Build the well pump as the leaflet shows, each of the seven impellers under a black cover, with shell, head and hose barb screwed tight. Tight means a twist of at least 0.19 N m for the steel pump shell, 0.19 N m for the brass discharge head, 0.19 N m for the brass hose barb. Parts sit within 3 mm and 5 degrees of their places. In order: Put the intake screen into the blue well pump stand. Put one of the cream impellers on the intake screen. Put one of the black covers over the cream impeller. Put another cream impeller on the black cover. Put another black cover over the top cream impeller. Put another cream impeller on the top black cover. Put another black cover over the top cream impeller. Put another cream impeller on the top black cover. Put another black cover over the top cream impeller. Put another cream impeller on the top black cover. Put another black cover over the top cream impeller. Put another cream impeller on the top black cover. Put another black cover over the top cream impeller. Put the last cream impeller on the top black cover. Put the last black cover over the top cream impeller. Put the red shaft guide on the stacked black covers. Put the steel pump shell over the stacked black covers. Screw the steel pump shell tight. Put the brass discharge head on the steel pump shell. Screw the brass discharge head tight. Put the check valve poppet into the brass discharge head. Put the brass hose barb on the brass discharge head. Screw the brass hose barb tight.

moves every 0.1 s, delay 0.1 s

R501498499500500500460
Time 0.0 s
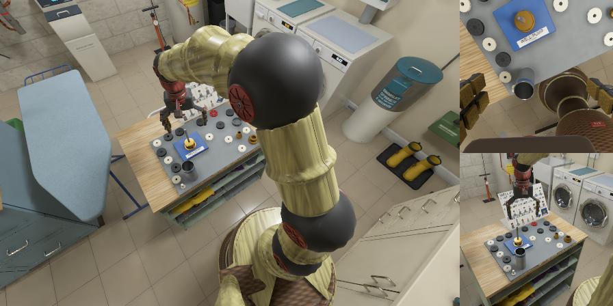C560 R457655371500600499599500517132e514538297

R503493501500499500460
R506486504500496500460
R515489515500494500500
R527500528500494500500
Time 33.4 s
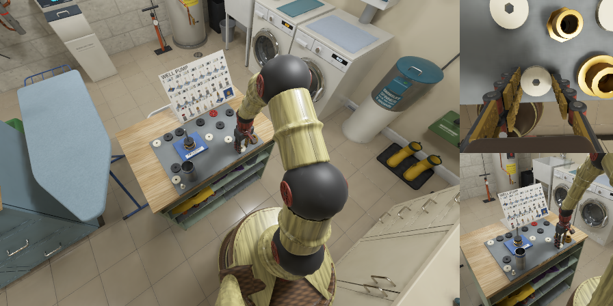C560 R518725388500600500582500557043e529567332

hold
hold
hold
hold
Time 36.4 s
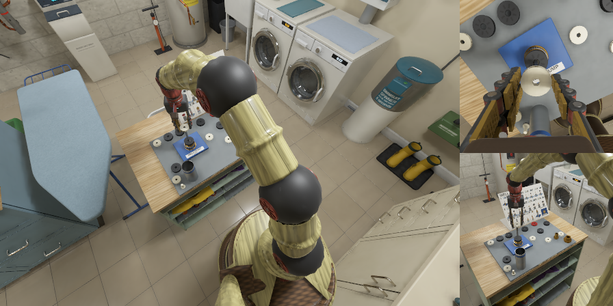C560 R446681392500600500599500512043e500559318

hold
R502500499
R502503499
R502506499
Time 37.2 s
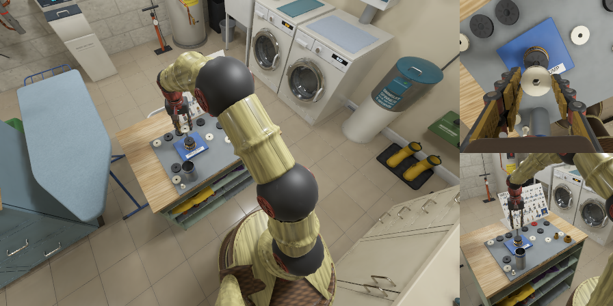C560 R446684392500600500599500512043e499560319

R502519499
R501529499
R501536499
R502536499
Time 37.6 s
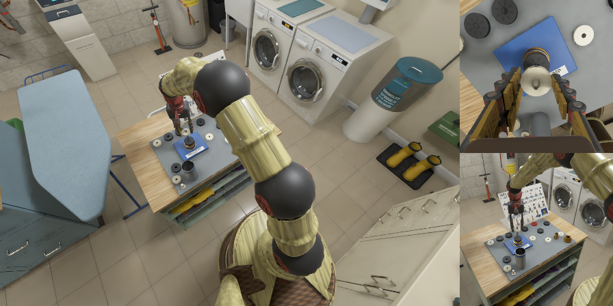C560 R446692393500600500599500512043e497563322

R501531499
R501522499
R502513499
R501505499500500500514
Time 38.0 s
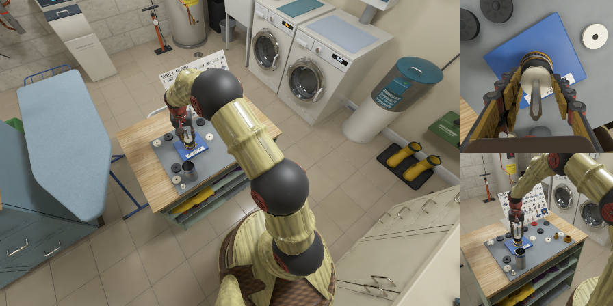C560 R446705392500600500599500512043e495570326

hold
hold
hold
hold
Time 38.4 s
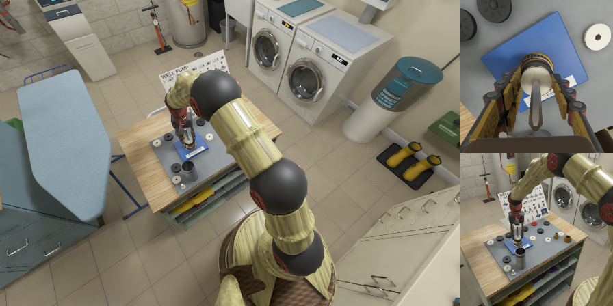C560 R446708392500600500599500512044e494571326

hold
hold
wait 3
R502489499
R502478499
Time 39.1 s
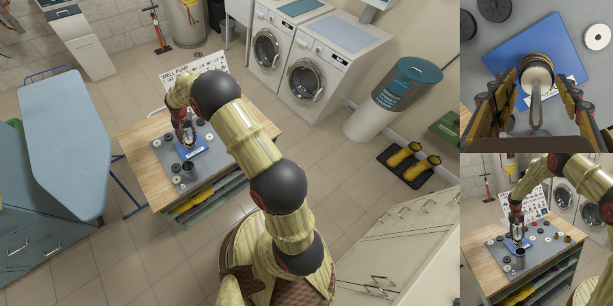C560 R446708392500600500599500512057e494571326

R501460500
R502450501500499500508
R504451512500495500500
R508464524500492500500
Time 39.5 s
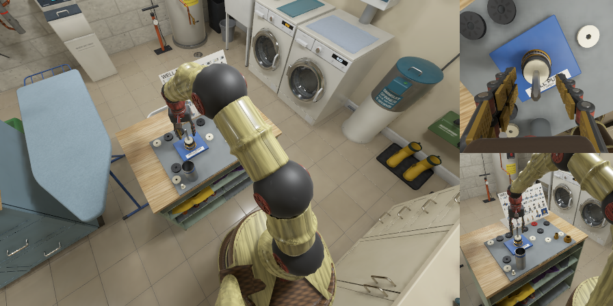C560 R446694392500600500599500513057e497564322

R511488537500490500500
R512509544500489499500
R513524544500489499500
R512528543500489500500
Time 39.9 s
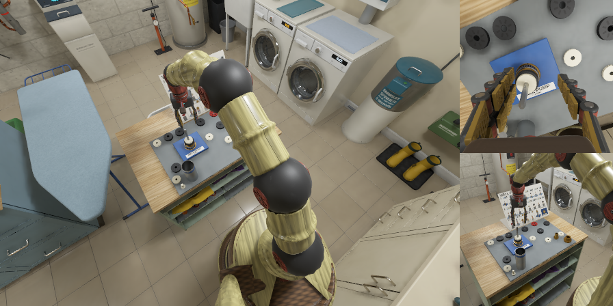C560 R449688406500600500597500526065e499567329

R512530539501489500500
R512532538501489500500
R510534536501489500500
R510536534501489501500
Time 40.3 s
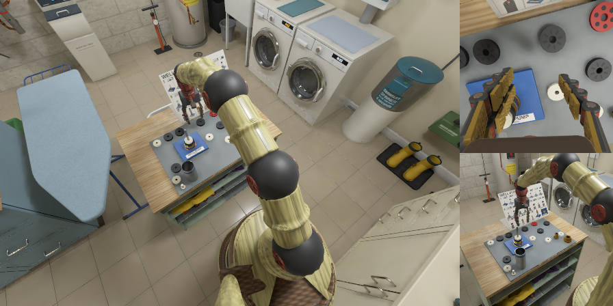C560 R454700423500600499591500541065e499583341

R508532526502489501500
R506526517502490500500
R503514507502493500500
R501506501
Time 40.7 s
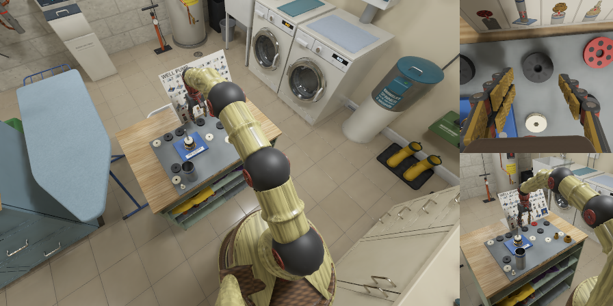C560 R457714434500600499584500554065e499598349

R501501499
hold
hold
hold
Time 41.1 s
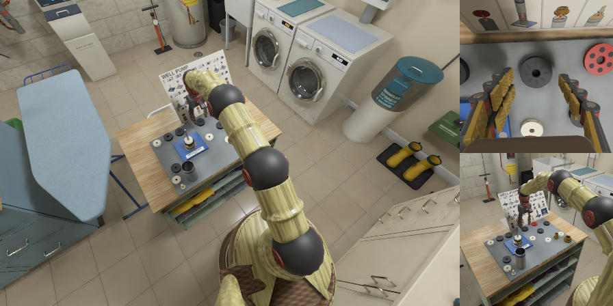C560 R457716435500600500582500557065e499600350

R501503499
R501509499
R500515500
R500515501
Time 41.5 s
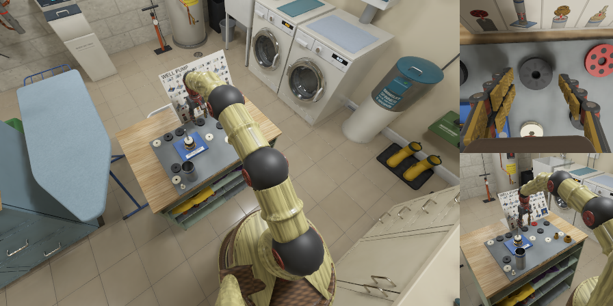C560 R457719435500600500583500557065e499601350

R501512500
R501506499
R501501499
hold
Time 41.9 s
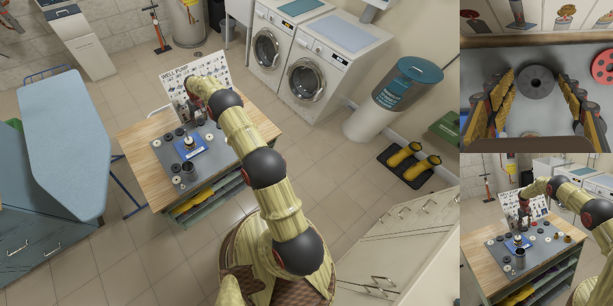C560 R457724436500600500583500556065e498606351

R501498499500500500478
hold
hold
hold
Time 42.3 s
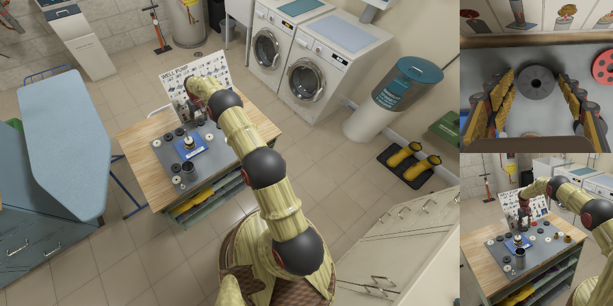C560 R457725436500600500583500556064e498606351

hold
hold
hold
hold
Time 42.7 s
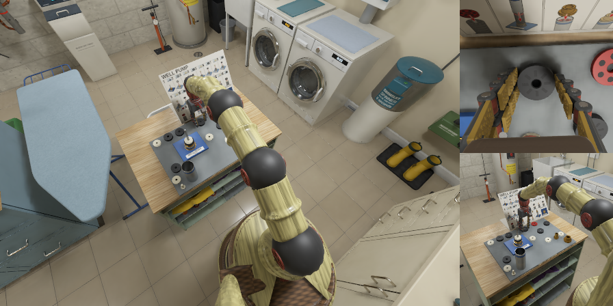C560 R457725436500600500583500556052e498606351

hold
hold
hold
hold
R502493499
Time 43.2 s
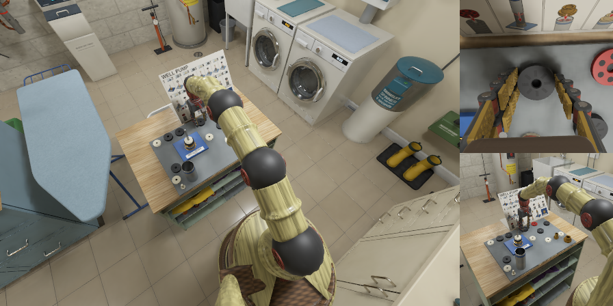C560 R457725436500600500583500556052e498606351

R502486498
R501472496
R500460493
R498450488
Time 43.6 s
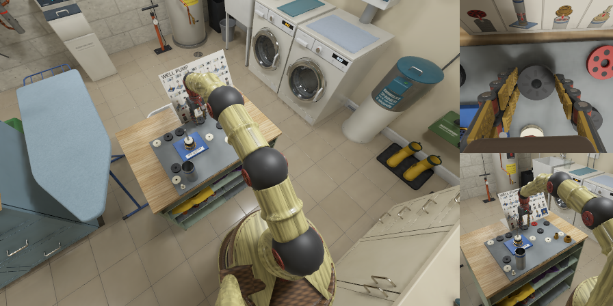C560 R457718435500600500583500557052e499602350

R497448482
R495450475
R495453470
R494457465
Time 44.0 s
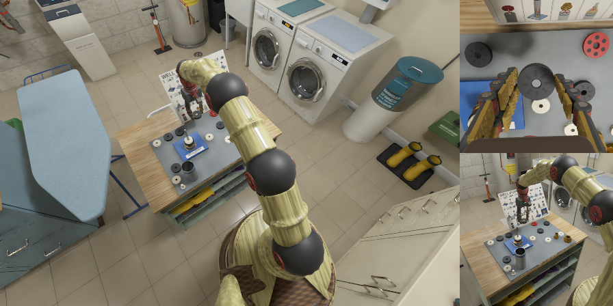C560 R454698427500600501583500556052e500585343

R492460462
R491465458
R490470454
R490475452
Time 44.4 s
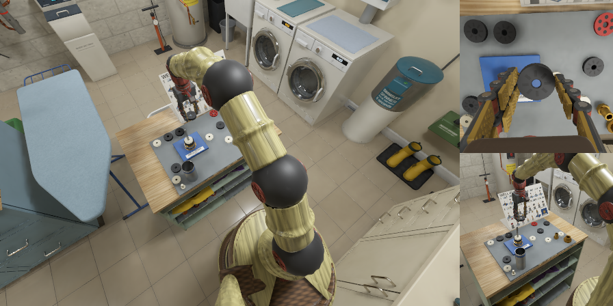C560 R451682412500600501583499556052e500569331

R490483451
R492496460
R494507473
R498511486
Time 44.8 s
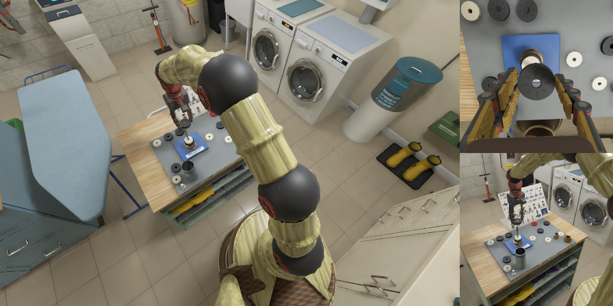C560 R446678395500600501582499557052e501558320

R500507495
R501501499500500501500
hold
hold
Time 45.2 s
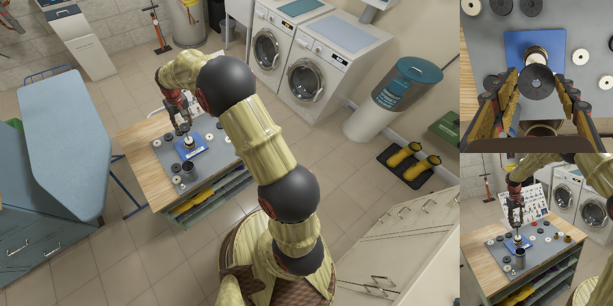C560 R446681392500600500583500557052e500559318

hold
R501502500
R501505500
R501506500
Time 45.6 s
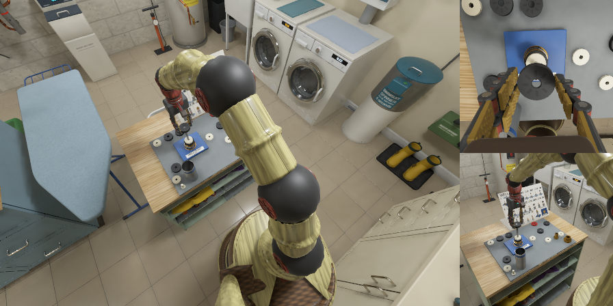C560 R446682393500600500583500557052e500559319

R501505499
R502505499
R502507499
R501514499
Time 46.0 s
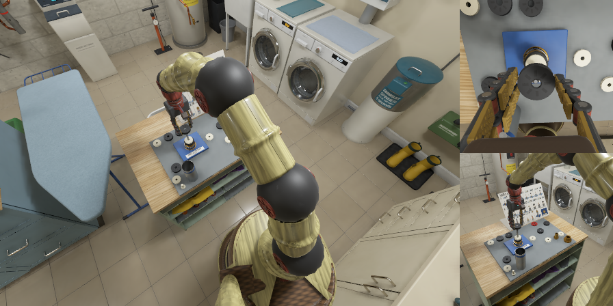C560 R446685393500600500583500556052e499560319

R501523499
R501532499
R501537499
R502535499
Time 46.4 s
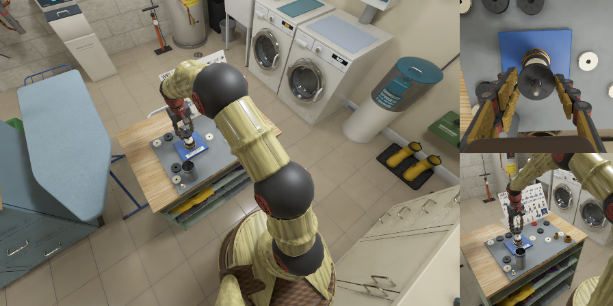C560 R445696393500600500583500556052e497565322

R502528499
R501517499
R501508499501500500513
R501502499
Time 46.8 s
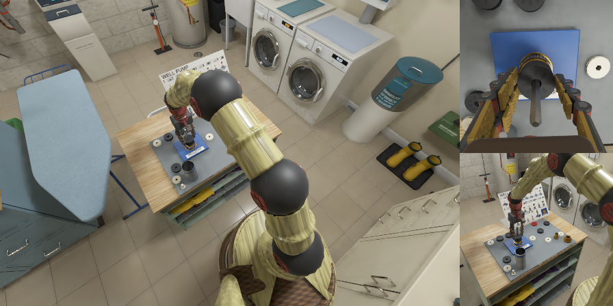C560 R446707392500600500583500556052e495571326

hold
hold
hold
hold
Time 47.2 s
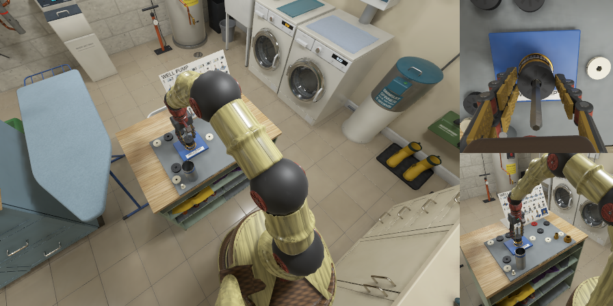C560 R446708392500600500583500556057e494571326

hold
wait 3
R502492499
R502485499
R501472499
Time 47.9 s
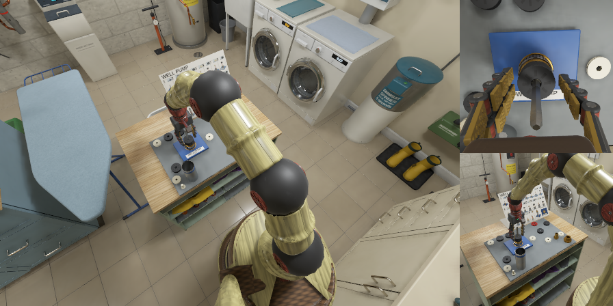C560 R446708392500600500583500556065e494571326

R501462499
R501454499
R503452499499500500492
R510451501499498500500
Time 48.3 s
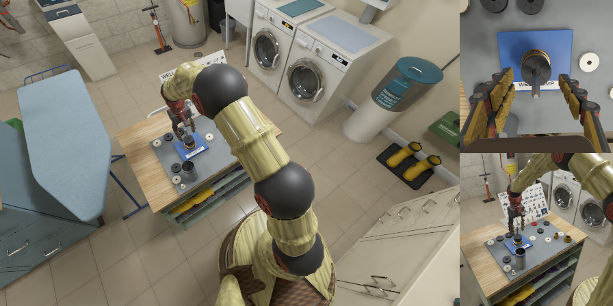C560 R446693392500600501582500557065e497564321

R520453504500496500500
R536473507500495500500
R549497509499495500500
R553518510499495499500
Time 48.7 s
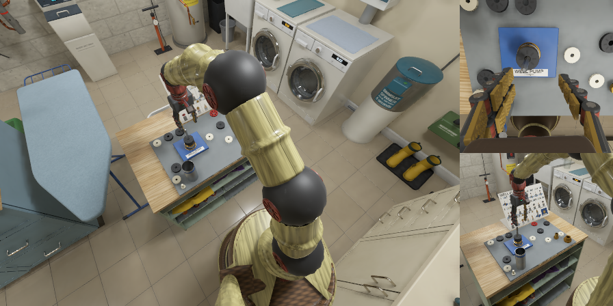C560 R453676394499600501580500560063e505555317

R550527511500495499500
R547533509501495499500
R545536507501495500500
R543537507500495500500
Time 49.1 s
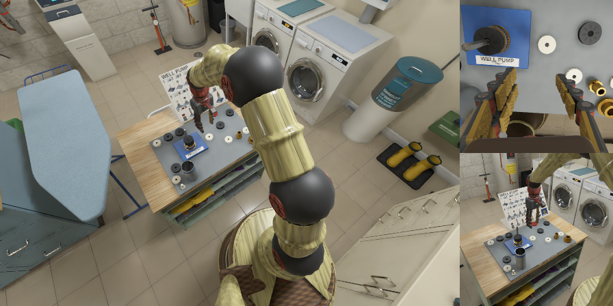C560 R474687398500600500575500566057e512556321

R543539507500495500500
R541541508501495499500
R538541507501495499500
R529536505501495500500
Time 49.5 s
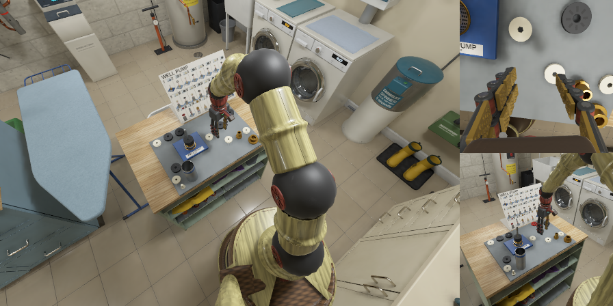C560 R491704401499600499570501571057e518563329

R521529503501495500500
R511517502
R504508500
Re496504509
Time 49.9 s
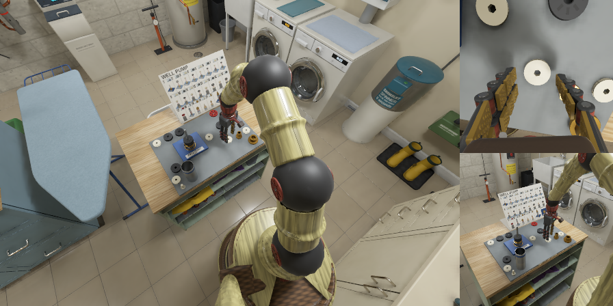C560 R500717403499600500565501576057e520569335

hold
hold
hold
R501504499
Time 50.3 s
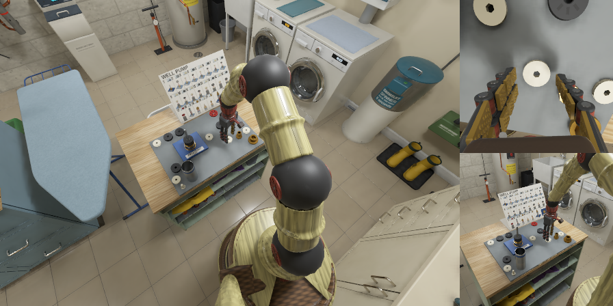C560 R500718403500600500565500576057e520569336

R501508499
R500513500
R500513501
R500511500
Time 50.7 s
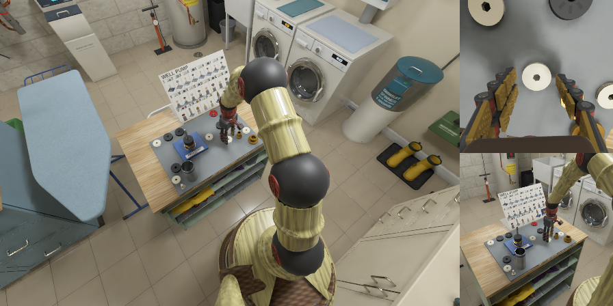C560 R500721403500600500565500576057e520572337

R501506499
R501501499
hold
R501498500500500500477
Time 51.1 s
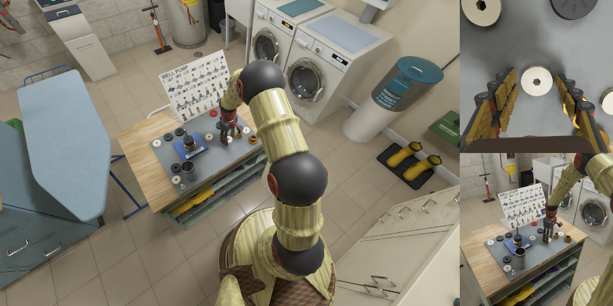C560 R499725403500600500565500576057e519574339

hold
hold
hold
hold
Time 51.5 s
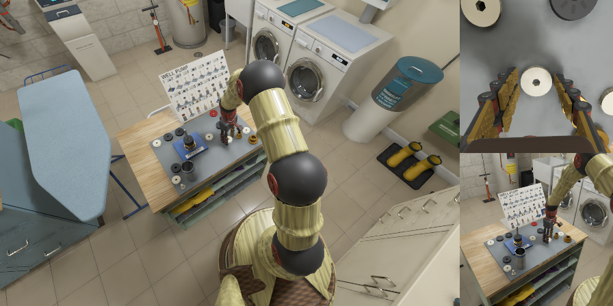C560 R499725403500600500565500576048e519574339

hold
hold
hold
hold
